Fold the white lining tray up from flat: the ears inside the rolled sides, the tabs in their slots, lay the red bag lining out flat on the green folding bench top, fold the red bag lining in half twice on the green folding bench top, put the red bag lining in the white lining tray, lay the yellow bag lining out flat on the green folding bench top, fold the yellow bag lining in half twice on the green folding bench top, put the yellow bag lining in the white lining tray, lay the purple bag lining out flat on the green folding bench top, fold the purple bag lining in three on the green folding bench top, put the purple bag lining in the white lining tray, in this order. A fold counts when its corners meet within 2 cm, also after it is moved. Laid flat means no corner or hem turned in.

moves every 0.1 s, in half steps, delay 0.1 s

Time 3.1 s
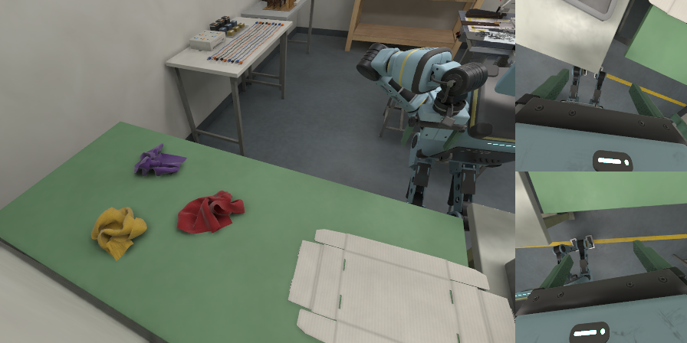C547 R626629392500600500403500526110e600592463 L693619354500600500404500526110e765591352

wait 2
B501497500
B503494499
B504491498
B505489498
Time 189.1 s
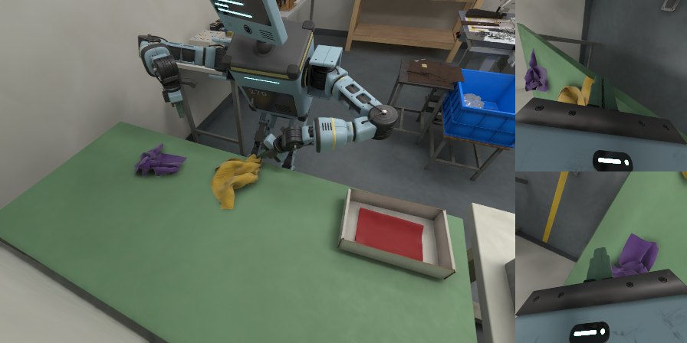C547 R412645471500600500536500407000e373596538 L492680442435571529564571471002e605630427

hold
L500484500509492497500
L500462497518484496500e507484502
L500434497533472494500e514472503
L500412497544462494500e514466506
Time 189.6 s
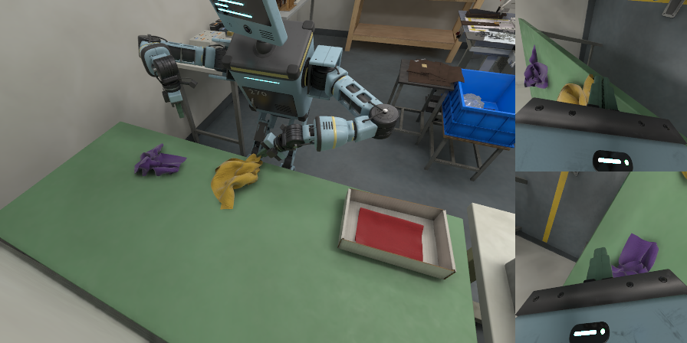C547 R412645471500600500536500407000e373596538 L493675441434569530568572483002e606627427

L502400496550456492500e522464509
L502394496551456490500e520462509
L502386496550458489500e513458507
L502378496550460486500e508452506
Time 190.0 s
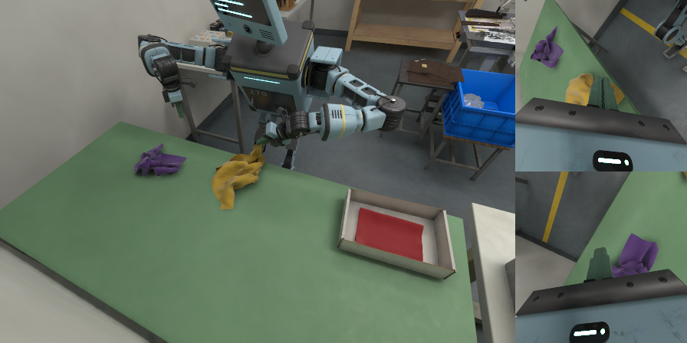C547 R412646471500600500536500407000e373596538 L493654441429562532570564531002e610618429

L503370494550462486500e504450504
L504368496549462484500e501448507
L506368495549462484500e498448507
L504368496546464484500e493444507
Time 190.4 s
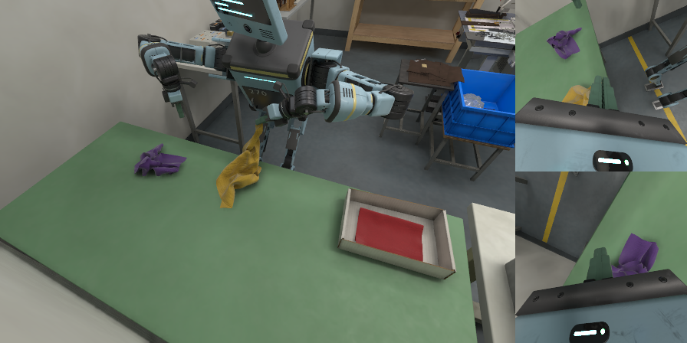C547 R412646471500600500536500407000e373597538 L494626440426559533562538569002e610607431

L504368496537470484500e486440505
L506372497529476484500
L506372497516484482500e461450493
L507370499508488482500e441458484
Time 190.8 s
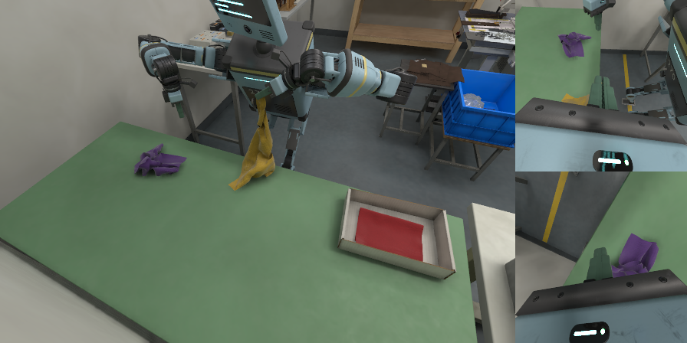C547 R412645471500600500536500407000e373596538 L495601439426558533549514586002e608598431

L507372499503490483500e430458484
L508378500503492483500e421456486
L513390507505492485500e429454495
L516414517503492486500e445460503
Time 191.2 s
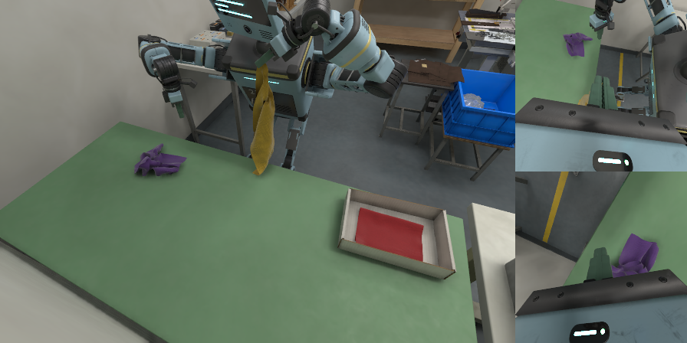C547 R412645471500600500536500407000e373596538 L498571439433567530544503590002e590585428

L524456535
L533500549500498497500
L533546549
L524578540
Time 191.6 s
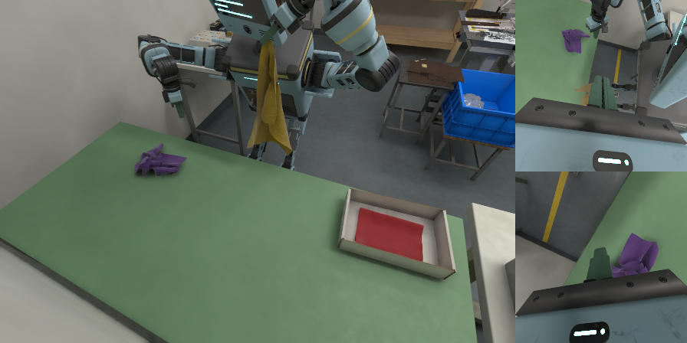C547 R412646471500600500536500407000e373596538 L503564448435570528540501591002e592585429

L513606526501502499500e554556496
L507622516e557564499
L505630511e555566503
L507632510
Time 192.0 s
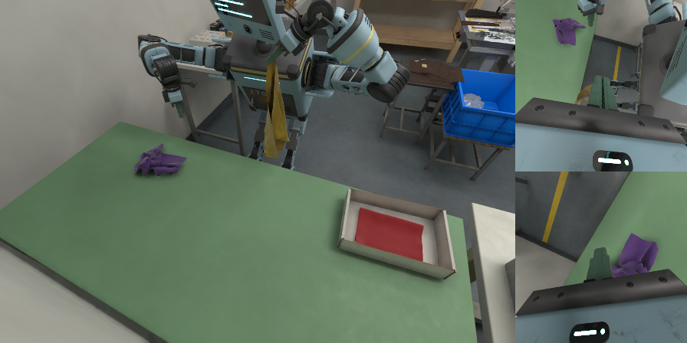C547 R412646471500600500536500407000e373596538 L506588453435571529541500591002e604599429

L505628511
L504628510501500499500
L504628507506500497500e536554515
L503626503510500493500e534548515
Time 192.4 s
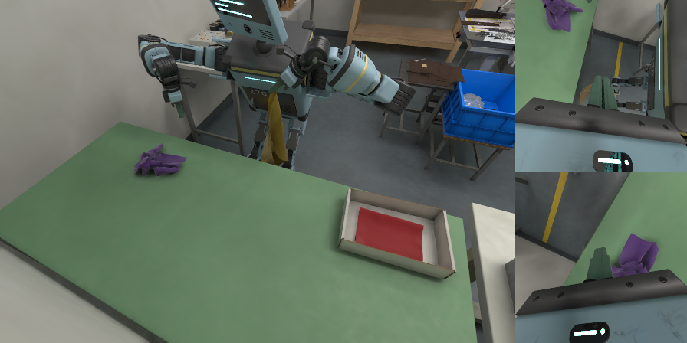C547 R412646471500600500536500407000e373596538 L507616455436570530541499591002e613612431

L501628501514500492500
L501626499517500492500
L500628497519500491500
L499624496520500489500e501546501
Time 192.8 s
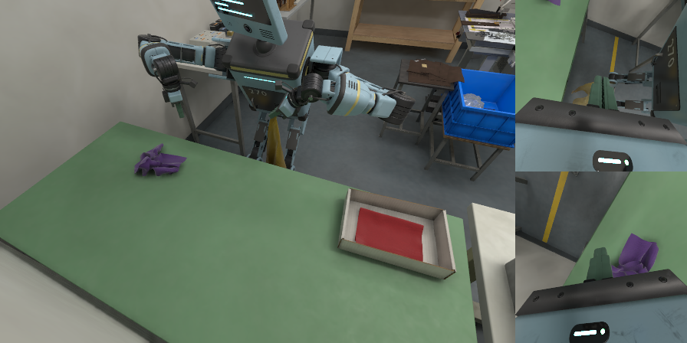C547 R412646471500600500536500407000e373596538 L507643455439570538541486590002e616624433

L496614490522500488500
L493602481526500487500
L487584468530500485500
L481564457534498484500
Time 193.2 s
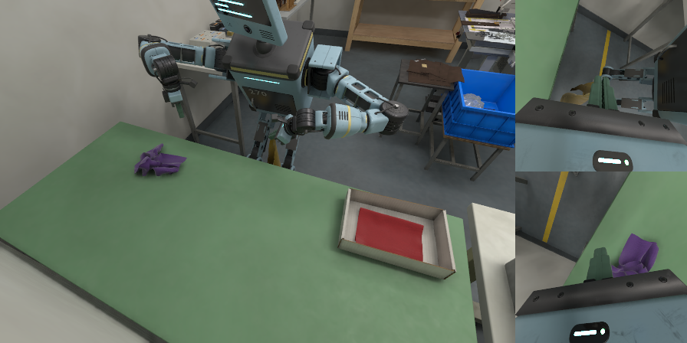C547 R412645471500600500536500407000e373596538 L506664453444567549540470587002e614631432

L476542448529498487500
L475526444521500491500e447516476
L476512443514500492500
L473504440510500493500
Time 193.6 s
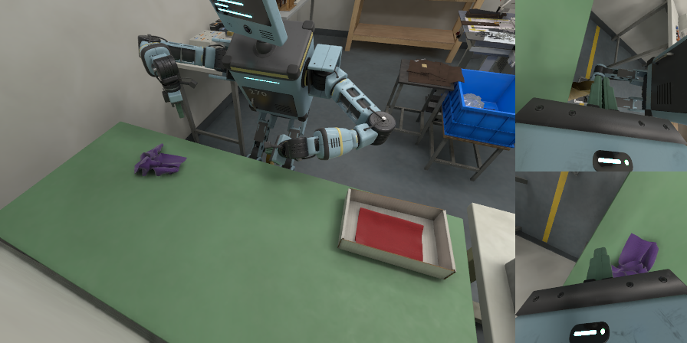C547 R412645471500600500536500407000e373596538 L501675442450560562536448578002e604638428

L472500438507500496500
L472500438
L472500441
L475500444500498500500e457496486
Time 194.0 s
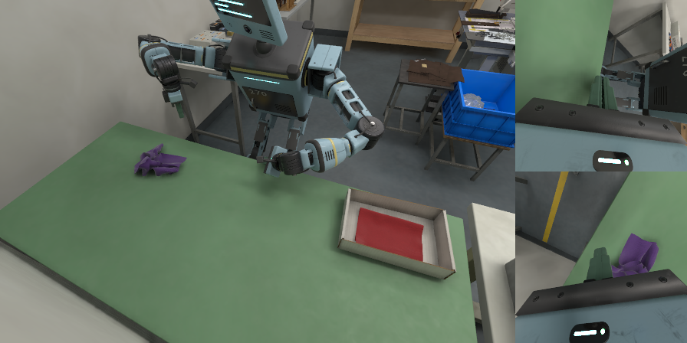C547 R412645471500600500536500407000e373596538 L495675428452558566534443575002e590640423

L480500456
L487502471
L493500484
L497500494
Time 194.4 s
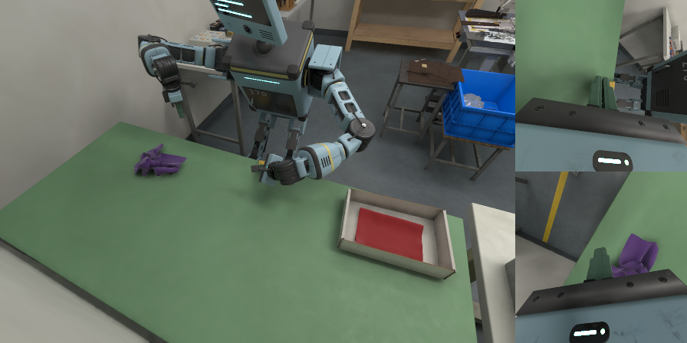C547 R412645471500600500536500407000e373596538 L491675419452558566533443575002e585639421

hold
hold
hold
B504500500
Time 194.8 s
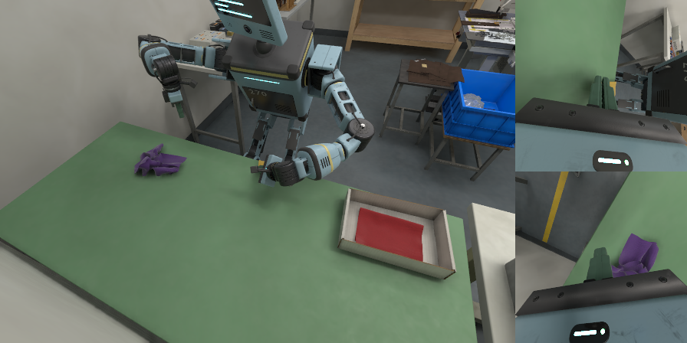C547 R412645471500600500536500407000e373596538 L491675419452558566533443575002e585639421

B515500500
B528500500
B541500500
B551500501
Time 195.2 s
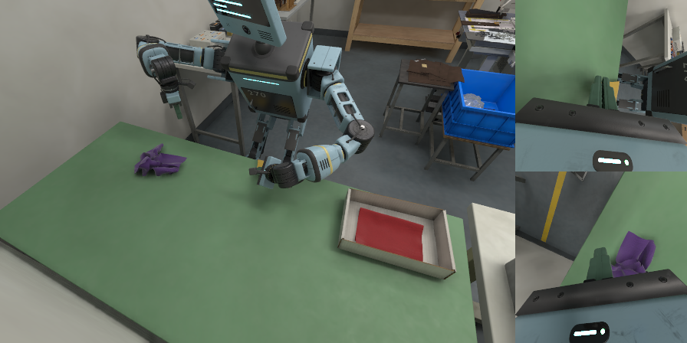C547 R409645465500600500536500407000e369596528 L488675412452558565533443575002e580639412

B558500501
B562500501
B564500500
B562500500
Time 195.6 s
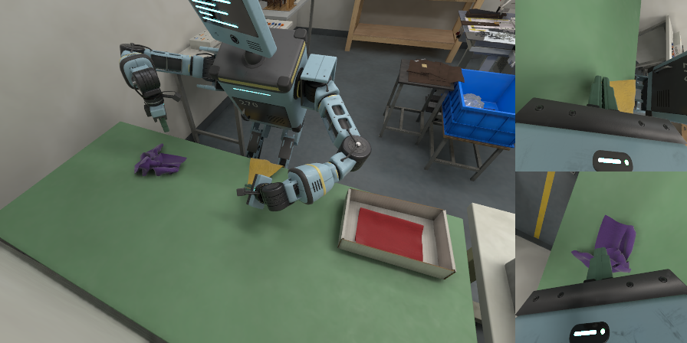C547 R398645441500600500536500407000e358596504 L478675389452558566533443575002e570639388

B557500501
B549500501
B539500500
B527500500
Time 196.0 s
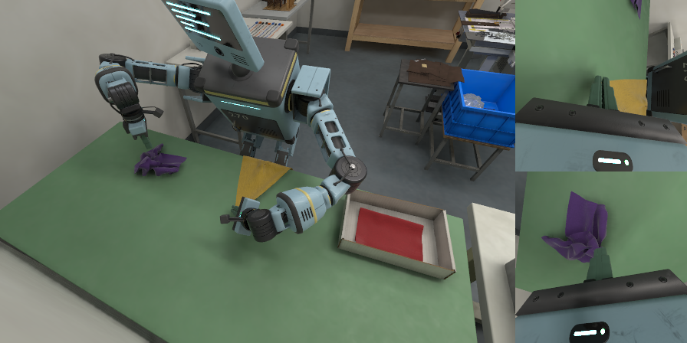C547 R388646419500600500536500407000e349596484 L468676367452558566533443575002e561639368

B514500500
hold
hold
hold
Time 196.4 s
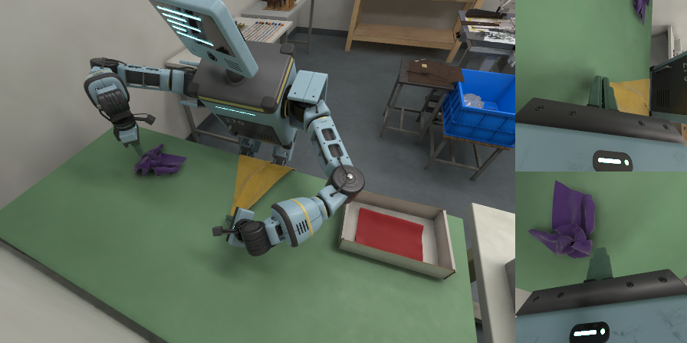C547 R386646414500600500536500407000e348596481 L466675362452558566533443575002e560639365

hold
hold
hold
hold
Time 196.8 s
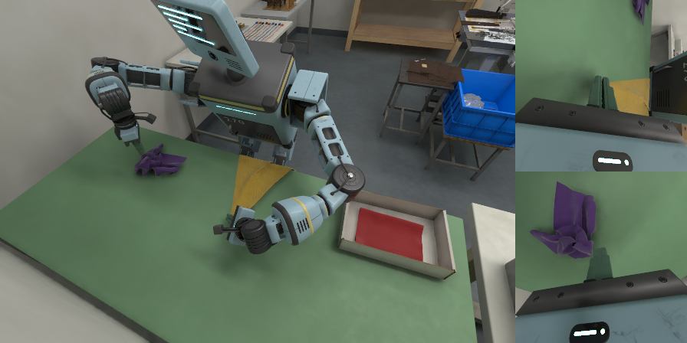C547 R386646414500600500536500407000e348596481 L466675362452558566533443575002e560639365

hold
hold
L499500499501498499500
L493500487503488494500
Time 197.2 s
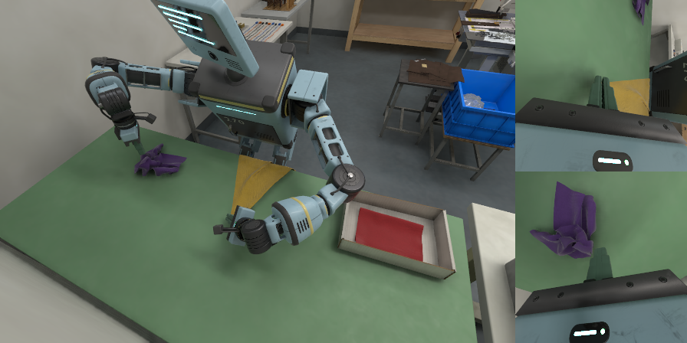C547 R386645414500600500536500407000e348596481 L466675362452558566533443575002e560639365

L487500471506476489500
L477502453511458479500
L469504438515444472500
L467504430516438468500e483476491
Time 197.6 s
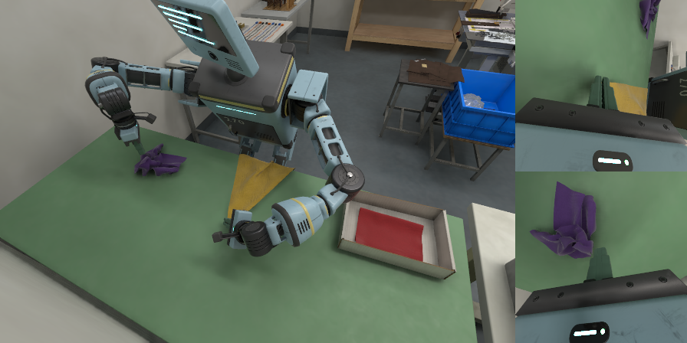C547 R386645414500600500536500407000e348596481 L462676355444560557508435576002e558638364

L465504428516438471500e480472491
L469504433516446474500
L472506436519454476500
L475508441520460481500
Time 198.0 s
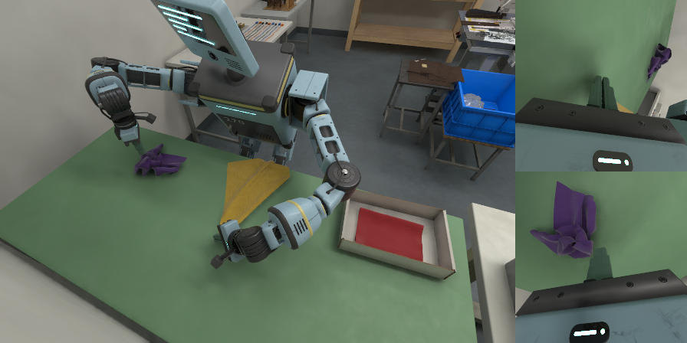C547 R386645414500600500536500407000e348596481 L456676340437566541465429561002e552633363

L475508444520464484500
L477506450517470486500
L480506456516474488500
L485504467512480492500
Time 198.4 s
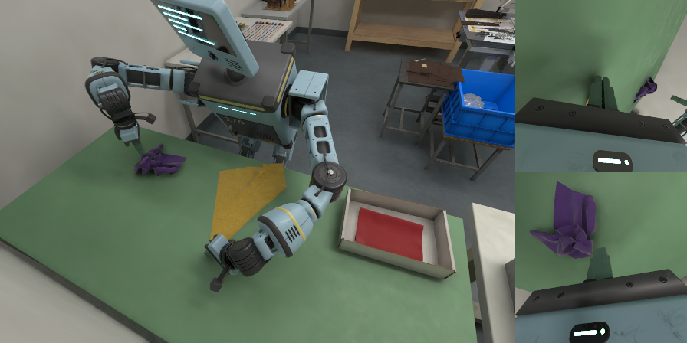C547 R386645414500600500536500407000e348596481 L450678329435568535444427539002e541633362

L491500484507490496513
L495496494501496499500
L497492497500498500510
L510492488
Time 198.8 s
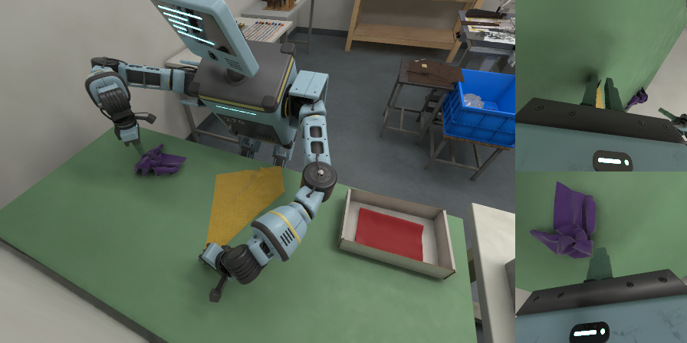C547 R386645414500600500536500407000e348596481 L448678325435568533439427531019e538632362

L520490478
L528476471e500480497
L532456473
L541440486
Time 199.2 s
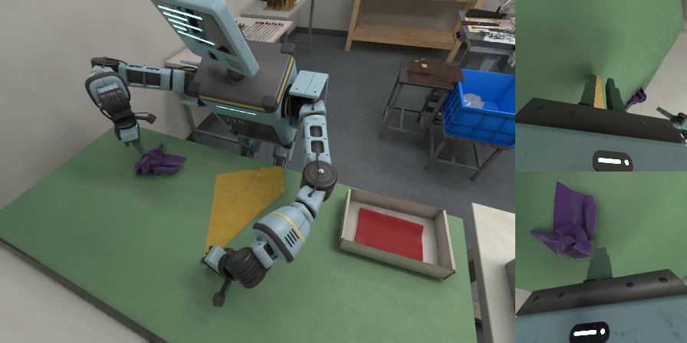C547 R386646414500600500536500407000e348596481 L453674321435568533439427531018e539629361

L552436503
L573448519
L585462529
L574476529
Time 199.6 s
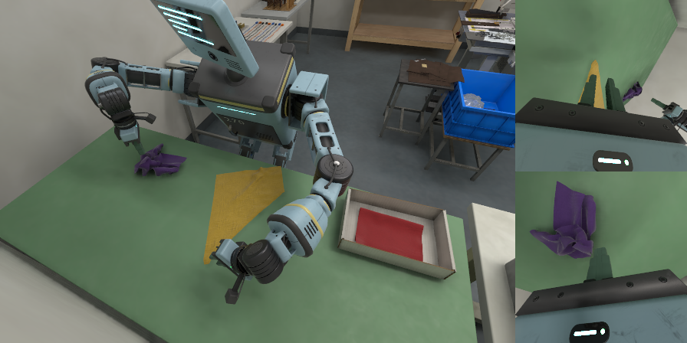C547 R386645414500600500536500407000e348596481 L466662322435568533439427531018e557624362

L550484521e553490510
L524492511e524492505
Le507494502
hold
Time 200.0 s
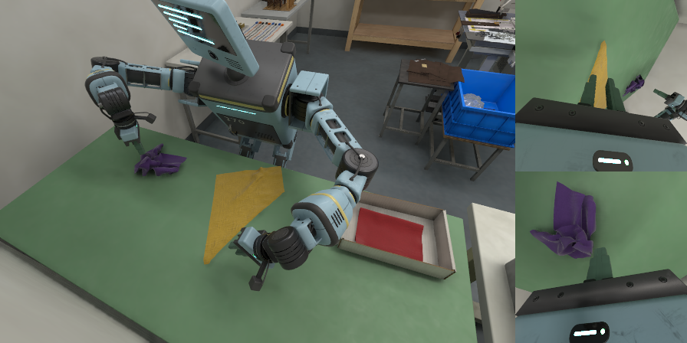C547 R386645414500600500536500407000e348596481 L475658326435568533439427531018e564623364

L500500500
hold
hold
L500502500
hold
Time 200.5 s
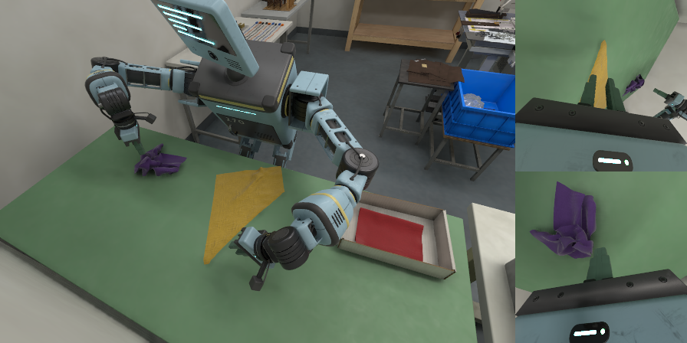C547 R386645414500600500536500407000e348596481 L475659326435568533439427531018e564623364

hold
hold
B497501500
B489504500
B477508500
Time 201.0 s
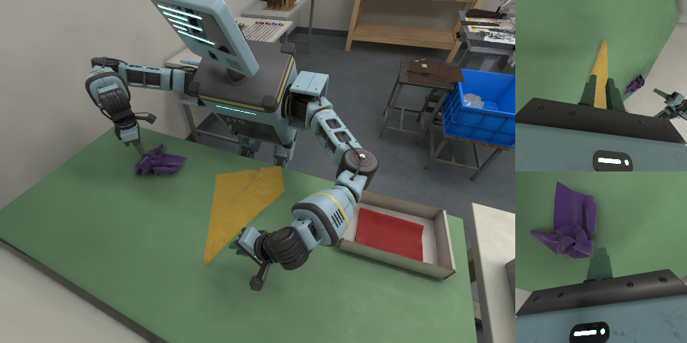C547 R387646415500600500536500407000e349596482 L476659327435568533439427531018e566623365

B465512500
B454515500
B447518501
B442520501
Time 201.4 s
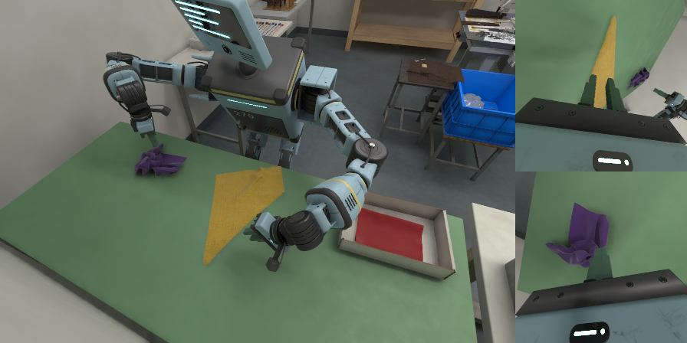C547 R401646430500600500536500407000e362596496 L490659341435568533439427531018e579623380

L503500500 B439521500
B439521500
B442520500
B448518501
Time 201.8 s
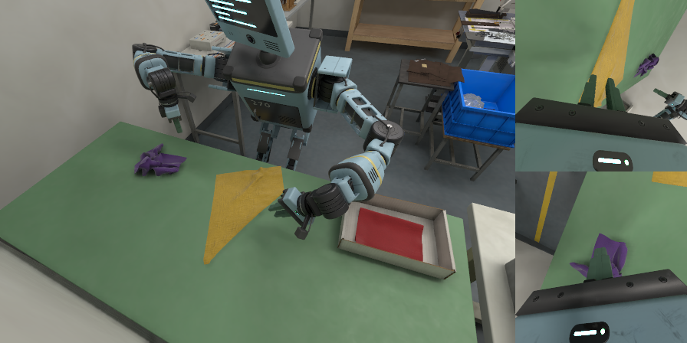C547 R418645448500600500536500407000e377596511 L507659359435568533439427531018e593623395

B455515500
B464512500
B475508500
B488504500
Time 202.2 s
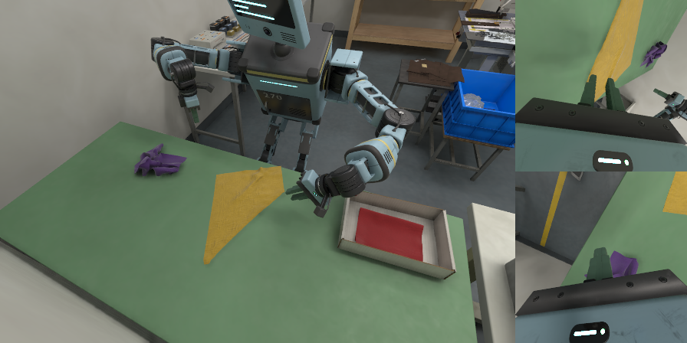C547 R432645463499600500536500407000e393596529 L521659374435568533439427531018e609623412

hold
hold
hold
hold
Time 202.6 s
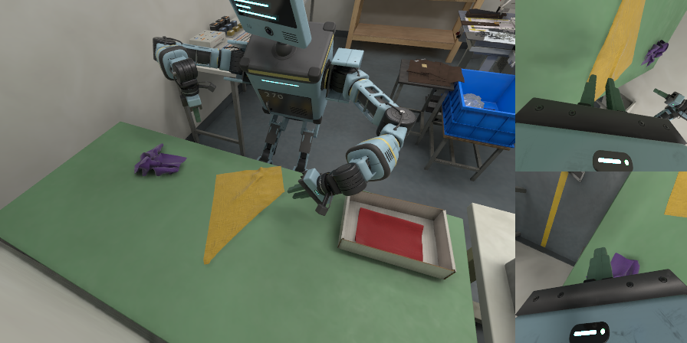C547 R431646462500600500536500407000e393596529 L521659374435568533439427531018e610623413

hold
hold
hold
R509504483502494496500 L494500511483514505482
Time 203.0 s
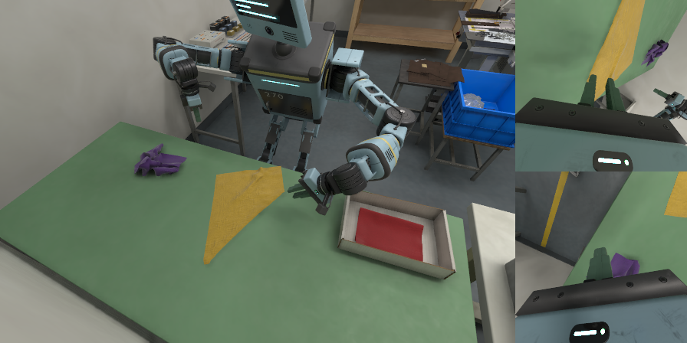C547 R432646463500600500536500407000e393596529 L521659374435568533439427531018e610623413

R521508467500486492500 L491500525464530509500
R534516446500476486500 L486502538443548513500
R542520430499470482500 L480502546430562516500
R546524424501466480500e522510427 L477504552425572516500e521494508
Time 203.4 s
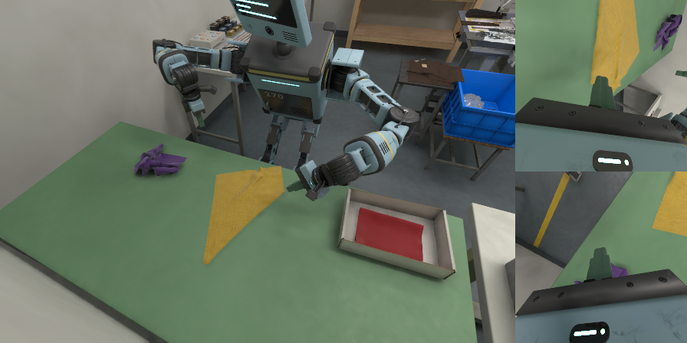C547 R438648452509600501550497414000e395597518 L518659382438574526463443574000e614623414

R546528424498466480500e525516427 L477506552425574513500
R546532424496468479500e525524433 L479508553425574511500
R546534424496468479500e529528432 L477512555425576508500
R545536422494468479500 L477516555426578504500
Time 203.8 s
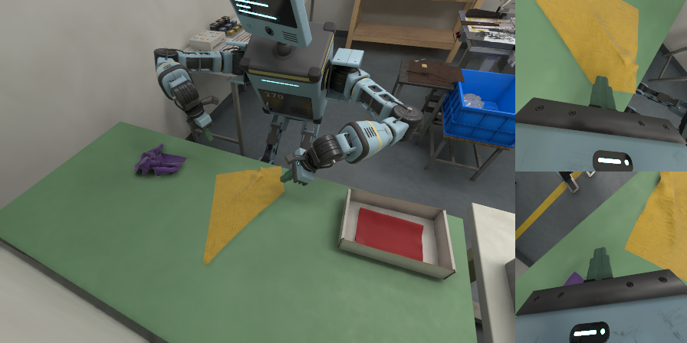C547 R448655436524597504569487429000e402602503 L513661393443581514516494598000e616622415

R545538425492468480500 L477520552429580501500
R545544425491468479500 L477524555432582498500
R545546425491470479500 L477526555432582495500e480494494
R543552426489472480500 L477530552435582492500e473492492
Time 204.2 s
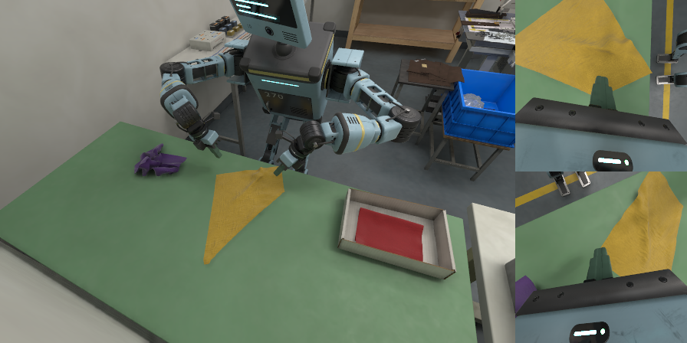C547 R458664419538592506580471448000e410612488 L508666405449586502568538563000e613622414

R542556430488474481500 L479536547441576490500e469498491
R530566450492480486500 L486552535459554492500e475514494
R518570472495488491500 L492562521476532495500e486522497
R506554489 L498552507490514498500
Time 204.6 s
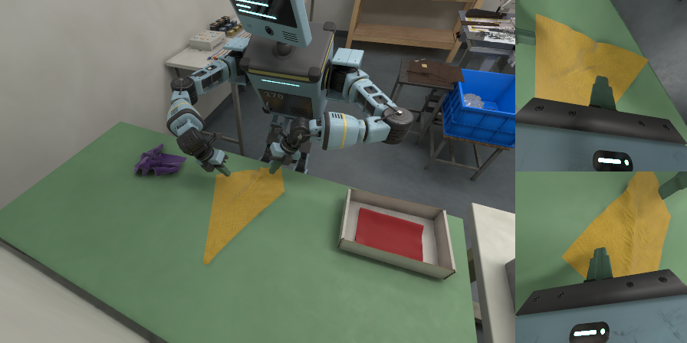C547 R464677408546588507583460462000e420622479 L505677413454588493587547515000e608624412

R501536499 L501534504
R501516513499508501500 L503514503500506500500
R506506530500516500500 L507508507500514500500
R511506553501528501500e443488551 L514508512501526499500
